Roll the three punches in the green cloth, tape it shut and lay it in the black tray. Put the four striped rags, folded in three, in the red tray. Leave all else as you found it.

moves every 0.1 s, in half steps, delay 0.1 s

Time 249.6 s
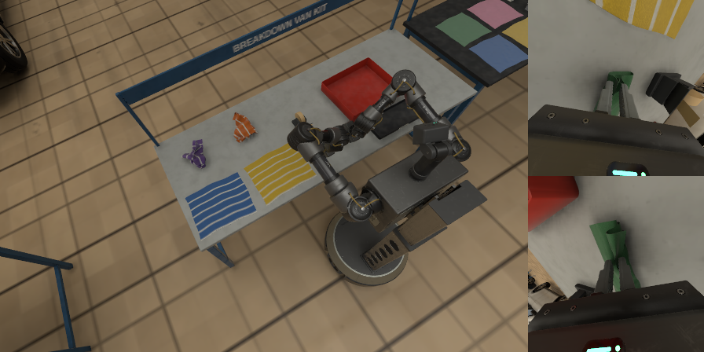C563 R585844489475585546538553424013e637747488 L548845468475585547456447573013e518748423

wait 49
R499500503504500502500 L501498502503500501500
R497498507507500503500 L500496504504500502500
R495498508508500505500 L497494507506500506500
R495496510510500505500 L495492510509500506500
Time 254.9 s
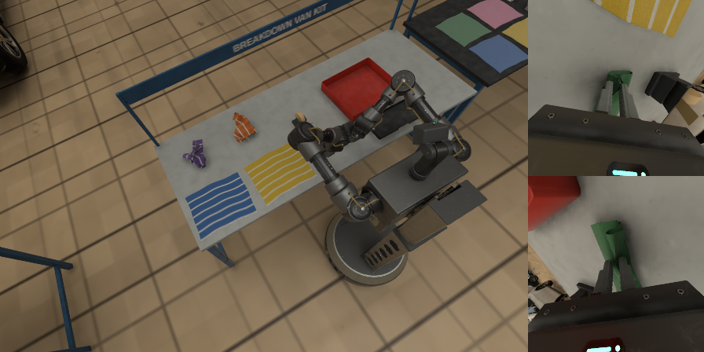C563 R584844490474583549537555425013e636748488 L548844468474584548457445572013e519748423

R495498510509500503500 L495494510508500505500
R493500512505500504500 L493498512507500503500e507494503
R493500512504500502500 L493500512504500502500e504498502
R494500513 L494500513504500502500
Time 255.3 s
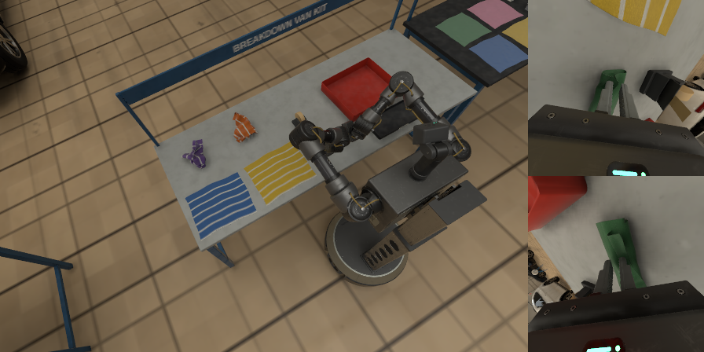C563 R583844492472580553535560428013e635748487 L546843471472580553459440569013e521748424

R493500512503500501500 L493500512
R494500509 L493500512
R494500509500500500500 L493498512
R495498510497500499500 L495498510
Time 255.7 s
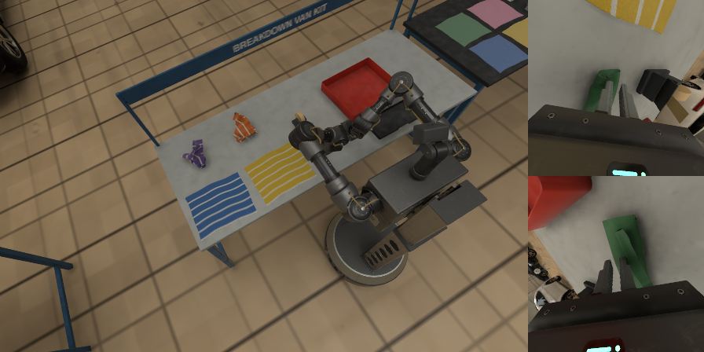C563 R581844494471579554535561429013e635749488 L545843473471579554459439568013e520749424

R495496510 L495498510497500499500
R495496510496500498500 L495496510496500498500
R495494508492500495500 L495492508492500495500
R496490505490500495500 L496490505490500495500
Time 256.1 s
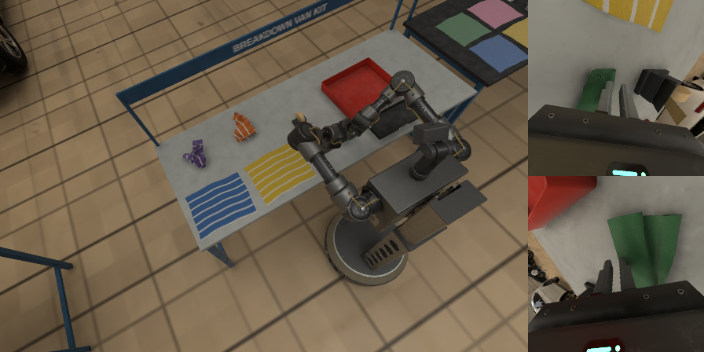C563 R580843497473581552536559428013e637749489 L544843475472581552458441569013e519749423

R499482503487500494500 L498484504487500494500
R501478502486500493500 L499478503486500493500
R500478500487500494500 L500476500488500493500
R499482498491500497500 L499482498491500494500
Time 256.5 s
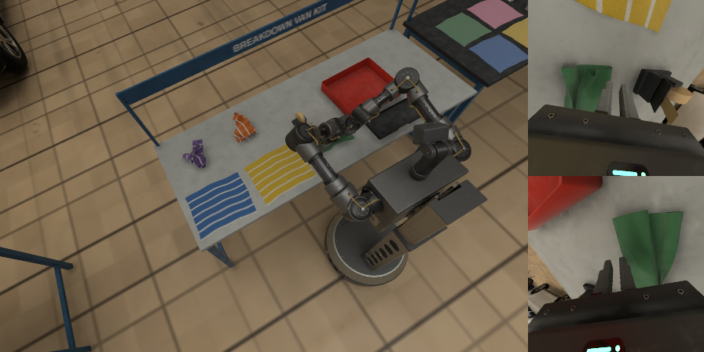C563 R580839497477587544538550422013e641747490 L543839476476587544456450574013e516746420

L502490499
R500496500
hold
hold
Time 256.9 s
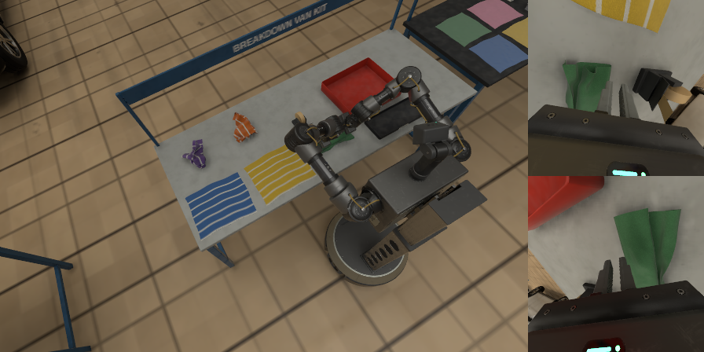C563 R580838497477588542539547421013e642745491 L543837476478588541455453576013e515744419

R499498498498494497531 L498498497500500500515
R497498495497486492500 L496496493497500499500
R495496492494476487500 L496494491
R495496489495470484500e502488496 L495492489494500499500
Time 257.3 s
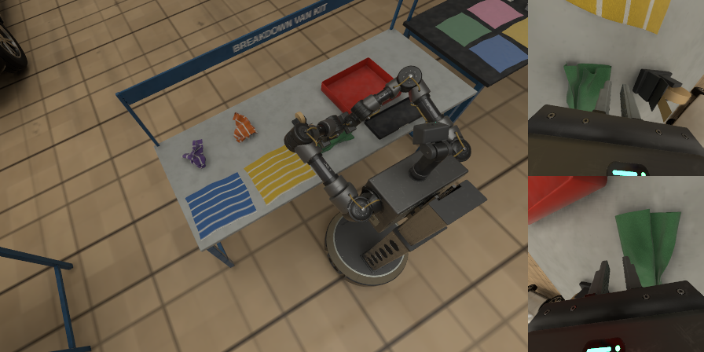C563 R580837497478589539546545423032e643745491 L543837475478589540455454576024e515744418

R495494489495470484500e498486494 L495490484493500497500
R494494487494468483500e496490493 L495490484
R491496487492468484500e494494494 L495492484496500498500
R491498487492468484500 L494492487494500499500
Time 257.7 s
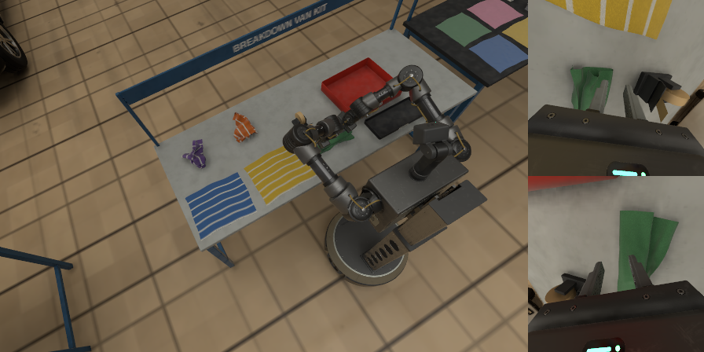C563 R578836494481594530567534434044e642743490 L542835472480590538454457578028e513742416

R494498487492468484500 L492492488493500497500
R496498486494468483500 L494494487493502497500
R494498487495468484500 L494494487
R494500487493468485500 L496494486496500498500
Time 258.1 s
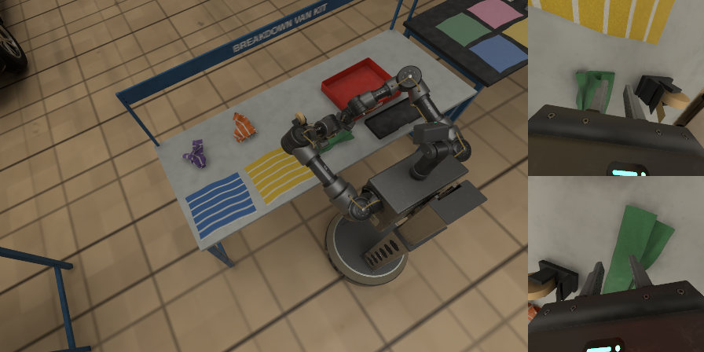C563 R577836491487597521584522451044e640742488 L541834470481592534454461580028e511741414

R494500487494466487500 L494494487494500499500
R491502487495464492500 L494494487493500497500
R490502485496464493500 L494496487493500497500
R489504483496466493500 L494498487
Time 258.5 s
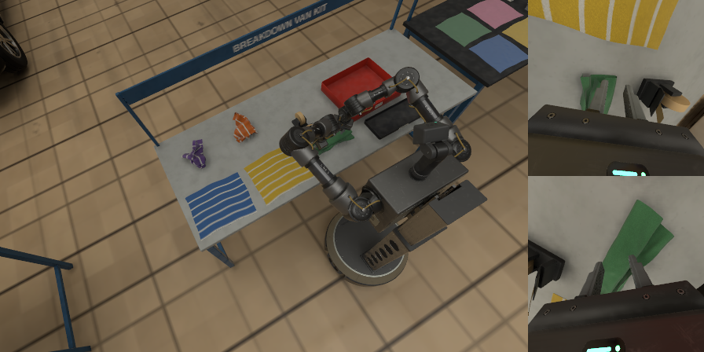C563 R575836489490598515595513473044e637741486 L539832467483594530453465581028e510740412

R488504482496464493500 L494498487496500498500
R488504482496464493500e484494486 L494498487494500499500e496492491
R487504484496464493500 L494498487493500497500e497492492
R489506483496464493500 L495498489493500497500
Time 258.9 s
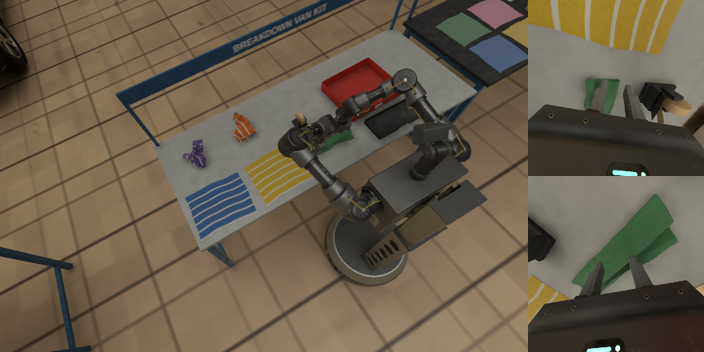C563 R573837485492599509600508498044e634741484 L538832464484595527453469582028e508739410

R489508483494466494500 L494500487493500497500
R490508485496466493500 L494500487493500497500
R491508487496464493500 L494500487492500495500
R494506487496464493500 L494500487492500495500
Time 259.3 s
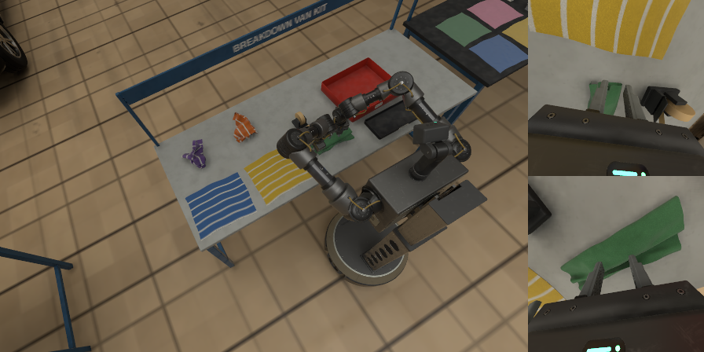C563 R571839482496600504597503524044e631741481 L537832462487596523452474584028e507739408

R495508489496464493500 L494500487493500497500
R496508493497466495500 L495500489495500496500
R498510494498478497500 L495500489495500496500
R500512496499490498500 L495500489492500495500
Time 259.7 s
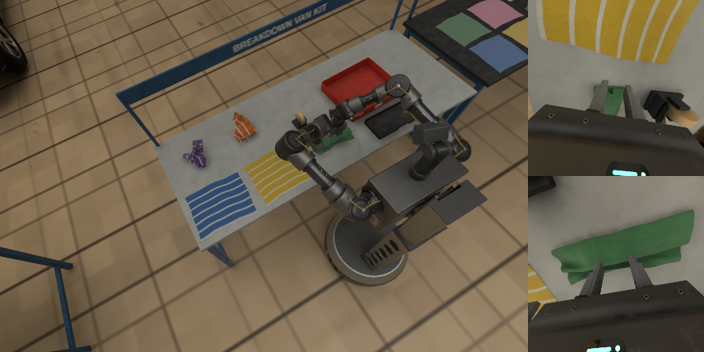C563 R570840480499600501588500547044e627742479 L536832459490598518451479585028e505739406

R498516497499496498500 L492498488492500495500
R499518498 L493500490493500497500
R499516498 L496500491494500499500
R500512500 L497500492496500498500
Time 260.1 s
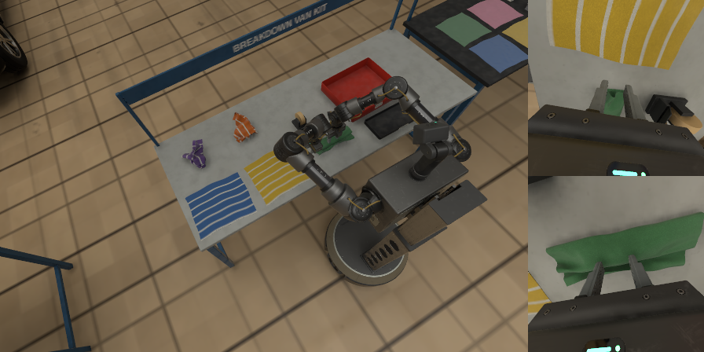C563 R569844479500600500587499550044e625744478 L534832457492599513451484586028e504739405

hold
hold
R500500500
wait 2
R500502500
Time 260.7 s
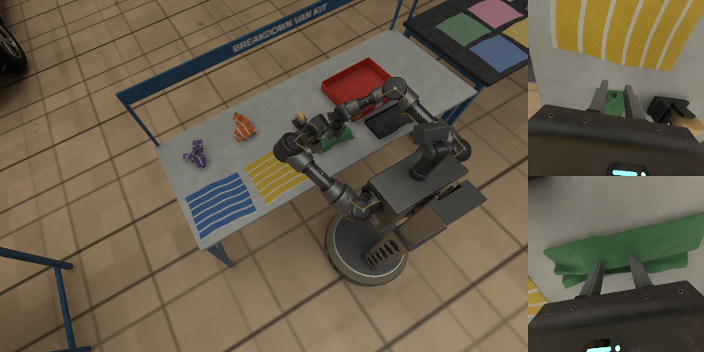C563 R569845479500600500587500550044e625745478 L534832456493599512451486586028e503739404

R500504500
R500506500
R500504500
R502504499
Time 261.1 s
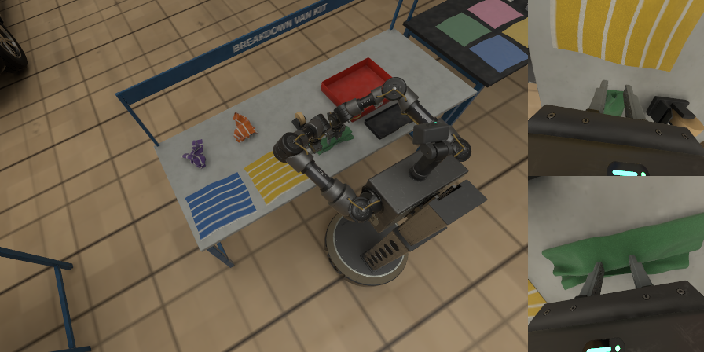C563 R569846479500600500587500550044e625746479 L534832456493599512451486586028e503739404

R502506499
hold
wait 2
R499504503
R495504508
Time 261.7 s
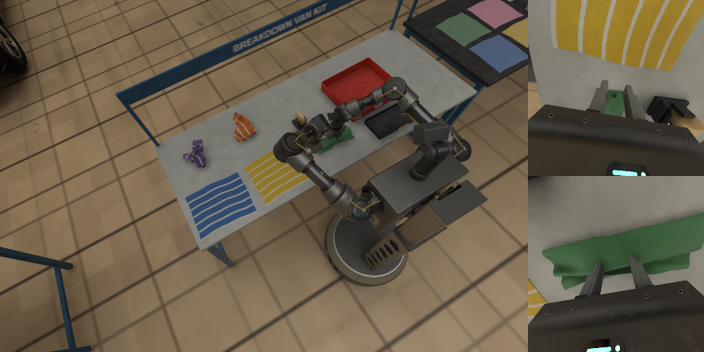C563 R569846479500600500587500550044e625746479 L534832456493599512451486586028e503739404

R494506513
R493506514
R493506514500500500500
R494506516
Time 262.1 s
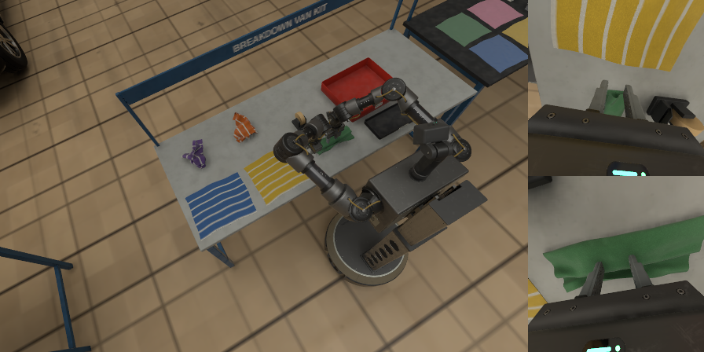C563 R568846481500600500587500550044e624746478 L534832456493599512451486586028e503739404

R494506516
R494506516
R493506514
R493506514
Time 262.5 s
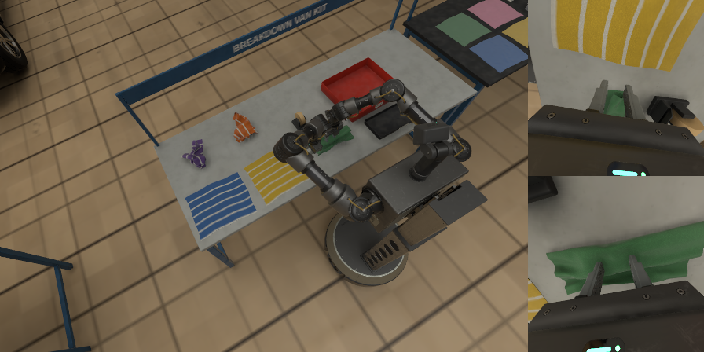C563 R567846484500600500587500550044e623747478 L534832456493599512451486586028e503739404

R493506514
R494506516
R494506516
R493506514
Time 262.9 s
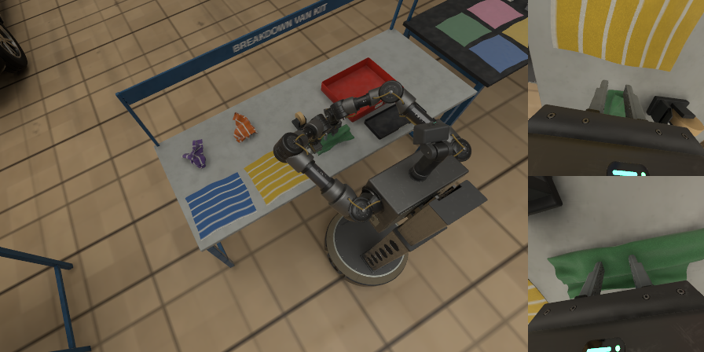C563 R565846487500600500587500550044e622749477 L534832456493599512451486586028e503739404

R493506512
hold
hold
hold
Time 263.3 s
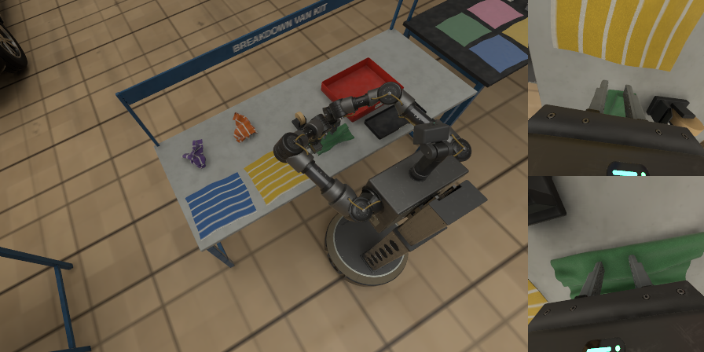C563 R564846489500600500587500550044e621750477 L534832456493599512451486586028e503739404

hold
R500496500
R502492499
R502488496e507500507
R505486492e508502509
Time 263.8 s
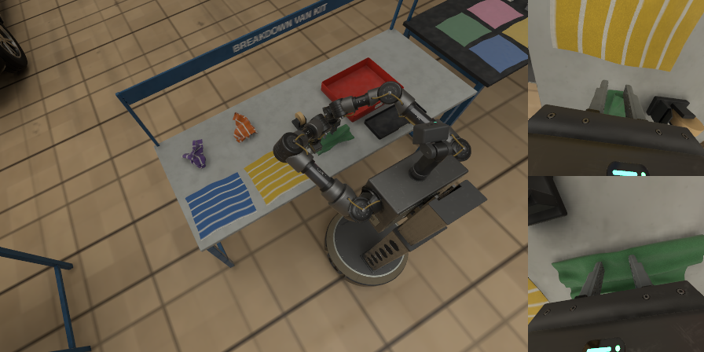C563 R564845489500600500587500550044e621749477 L534832456493599512451486586028e503740404

R511488484
R518492472
R518494465
R519496464
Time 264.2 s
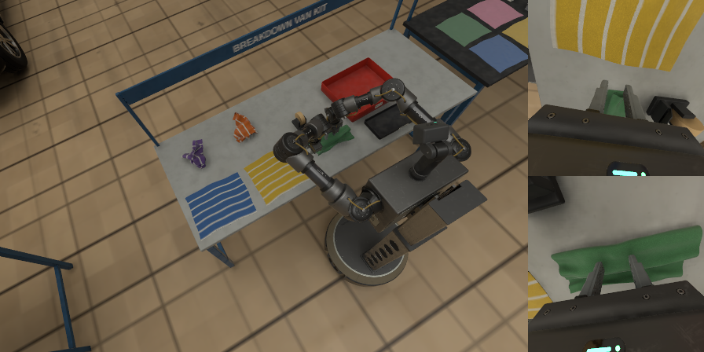C563 R566843484500600500587500550044e624748479 L534832456493599512451486586028e503739404

R517502470
R513510480
R509516487
R505520492
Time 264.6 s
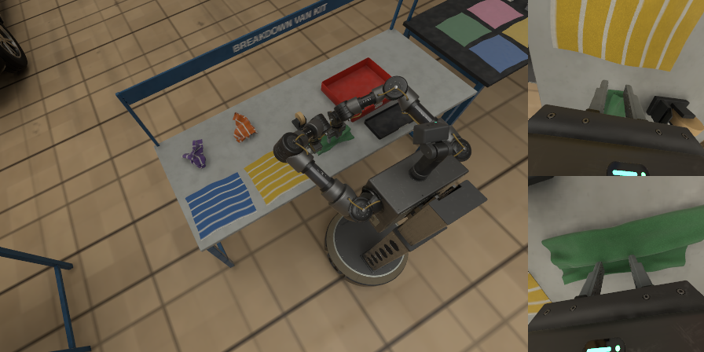C563 R570844479500600500587500550044e626747480 L534832456493599512451486586028e503739404

R502518496
R501516497
R500514500
R500514500
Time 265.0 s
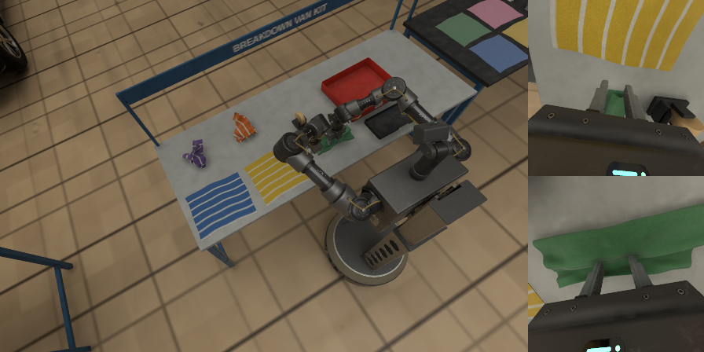C563 R570848478500600500587500550044e626749481 L534832456493599512451486586028e503739404

R498510501
R498508501
hold
hold
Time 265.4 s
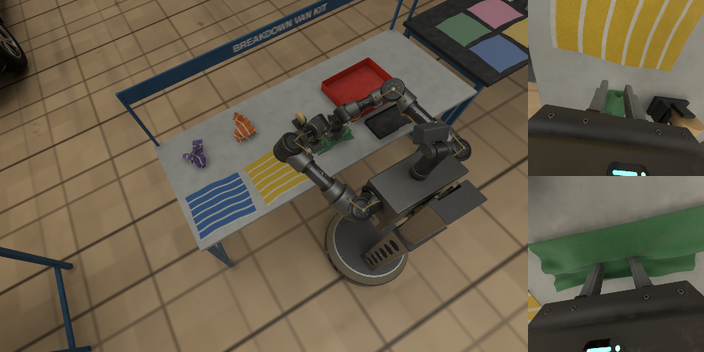C563 R570849478500600500587500550044e625751481 L534832456493599512451486586028e503739404

hold
R499500503
R499500506
R495500508
R494500509
R495500510
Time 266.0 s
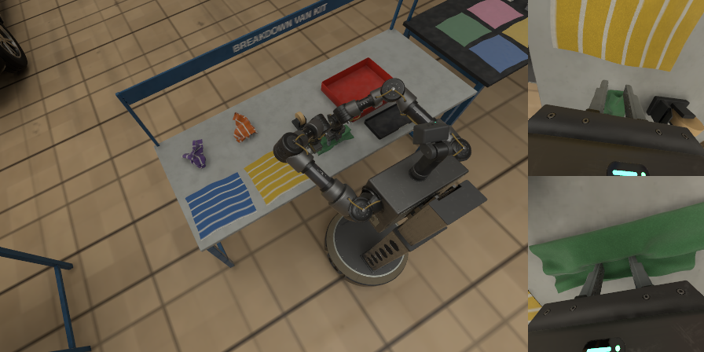C563 R569849479500600500587500550044e625751481 L534832456493599512451486586028e503739404

R495500510
R495498510
R495498510
R495500510
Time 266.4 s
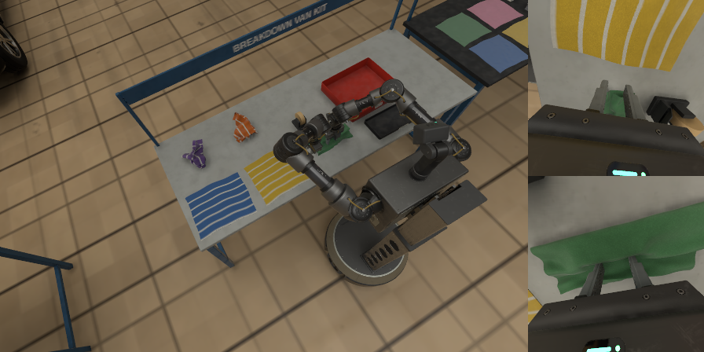C563 R568849481500600500587500550044e624751481 L534832456493599512451486586028e503739404

R497500507
hold
hold
R498500501
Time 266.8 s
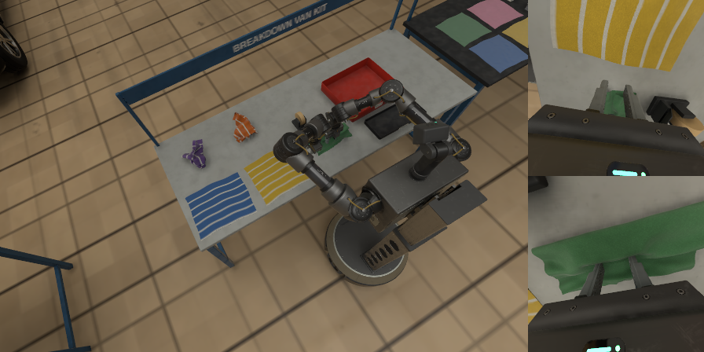C563 R568849482500600500587500550044e624752480 L534832456493599512451486586028e503739404

hold
R498500504
R497500507
R495498508
R495498508
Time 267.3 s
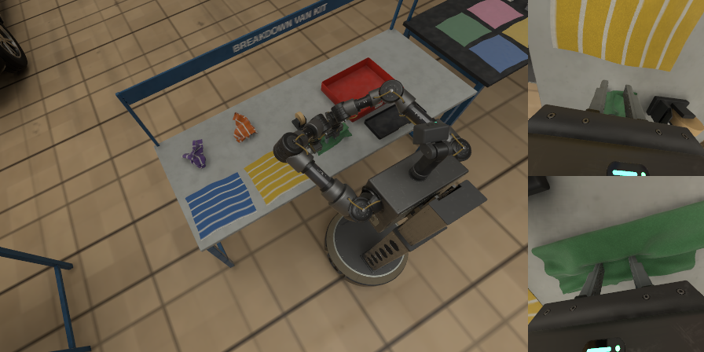C563 R567849483500600500587500550044e624752480 L534832456493599512451486586028e503739404

R494500509
R494500509
R495500508
hold
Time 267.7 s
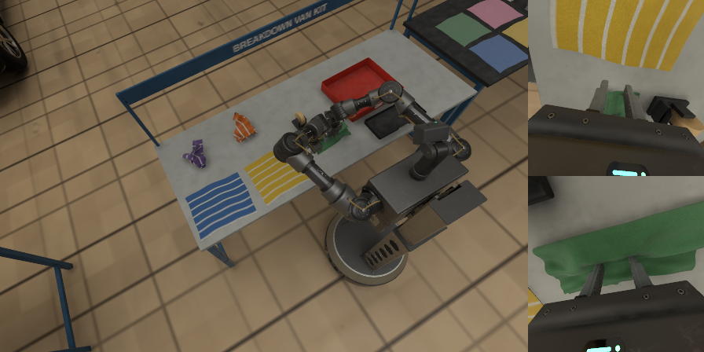C563 R566849485500600500587500550044e623752480 L534832456493599512451486586028e503739404

R501500502498502501500
hold
R500500500500500500500
hold
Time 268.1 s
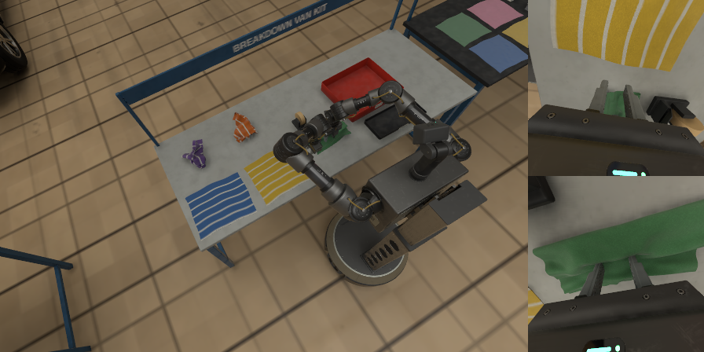C563 R566849485500600499587501549044e623752480 L534832456493599512451486586028e503739404

hold
hold
R502498499500500500493
R502496496
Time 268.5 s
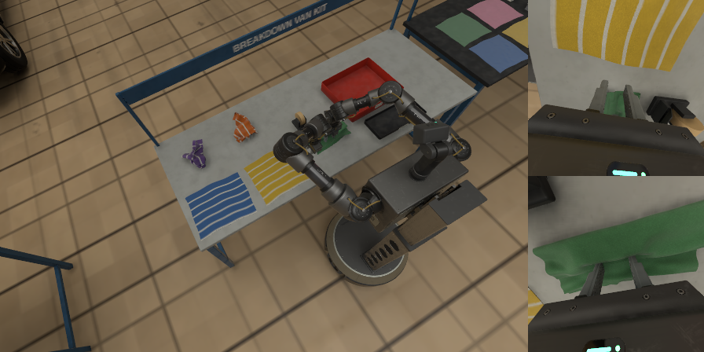C563 R566849485500600500587500549044e623752480 L534832456493599512451486586028e503739404

R502492496
R501486494
R501478497
R501474502
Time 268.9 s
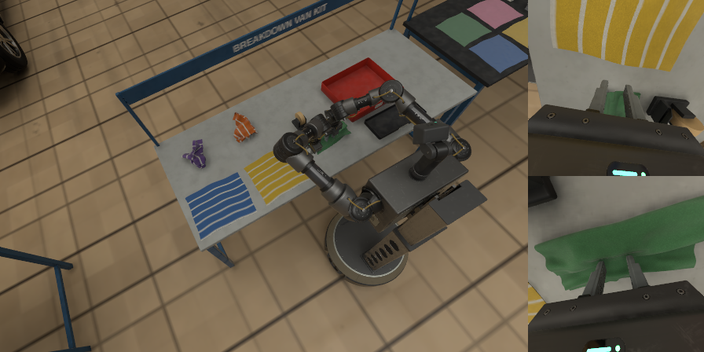C563 R566847484500600500587500549037e623751480 L534832456493599512451486586028e503739404

R500476507
R498482511
R491488523
R486494533
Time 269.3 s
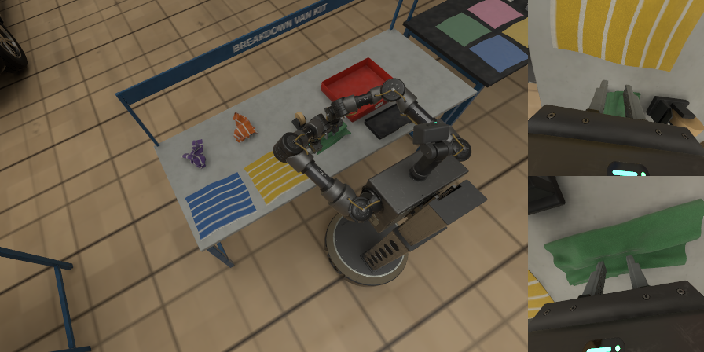C563 R566842486500600500587500549037e624748479 L534832456493599512451486586028e503739404

R482498538
R482498538
R485500529
R489504519
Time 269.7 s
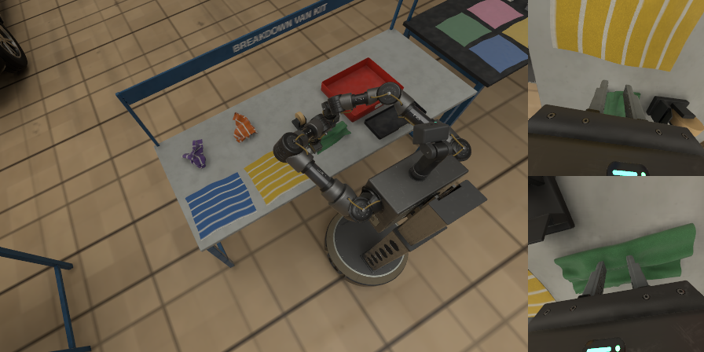C563 R562842494500600500587500549037e621750477 L534832456493599512451486586028e503739404

R494508513502500499500
R495512510e491518497
R496512505e494522502
R498510501e498518504
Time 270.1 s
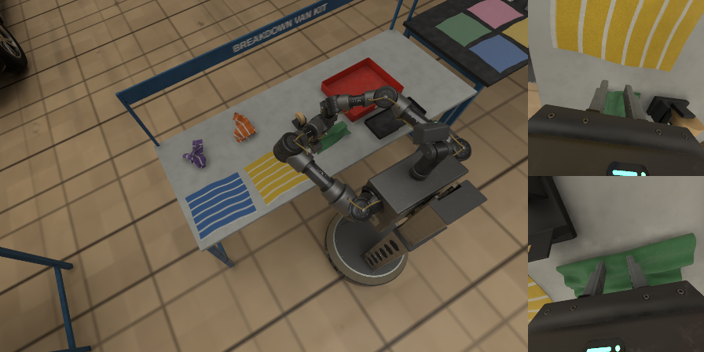C563 R560844496500600500587500549037e618754475 L534832456493599512451486586028e503739404

R501506502
hold
hold
hold
hold
